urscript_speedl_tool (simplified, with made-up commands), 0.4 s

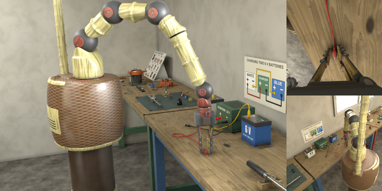R 254 622 1542, 0 100 -3, 100 0 2, 23. Base. Camera 643, -1 22 98, 100 6 0

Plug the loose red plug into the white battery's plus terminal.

speedl(in_tool([0.002, 0.000, 0.003, 0.01, 0.00, 0.00]), a=5)
rq_move(255)
set_base([0.000, 0.000, 0.000])
